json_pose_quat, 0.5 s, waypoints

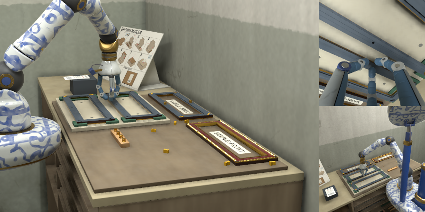R 456 255 69, 0 0 -100, 1 100 0, 16, tips 0 -16 146, 14 8 147, -14 8 146. Base. Camera 27 -1766 554, 29 92 -25, 95 -30 0
{"arm": {"position": [0.456, 0.255, 0.069], "rotation": [0.000, -0.007, -1.000, -0.002], "gripper": 0.016, "thumb": [0.000, -0.016, 0.146], "index": [0.014, 0.008, 0.147], "middle": [-0.014, 0.008, 0.146]}, "base": [0.000, 0.000, 0.000]}

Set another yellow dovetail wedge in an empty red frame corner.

{"arm": {"position": [0.590, 0.107, 0.069], "rotation": [0.001, -0.123, -0.992, -0.002], "gripper": 0.017, "index": [0.014, 0.008, 0.146], "middle": [-0.014, 0.009, 0.146]}}
